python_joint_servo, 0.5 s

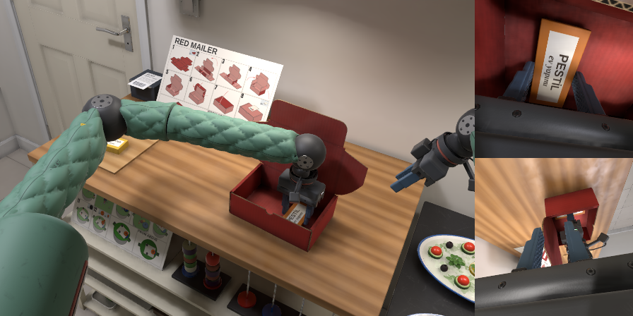R joints 110 55 -91 92 124 -84 -48, 806 -297 219, 2 50 -86, -100 4 0, 30. L joints 101 19 -96 93 99 -87 71, 775 -83 22, 0 0 -100, 4 100 0, 54. Torso joints 463. Base. Camera -3 -335 817, 69 39 -61, 52 -85 4
right.servo_j([1.914, 0.968, -1.589, 1.610, 2.166, -1.468, -0.836])
right.gripper.move(0.030)
left.servo_j([1.756, 0.338, -1.669, 1.628, 1.731, -1.520, 1.234])
left.gripper.move(0.054)
torso.move(0.463)
base.move(0.000, 0.000, 0.000)

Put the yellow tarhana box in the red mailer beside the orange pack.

left.servo_j([1.775, 0.338, -1.654, 1.621, 1.751, -1.542, 1.229])
left.gripper.move(0.066)
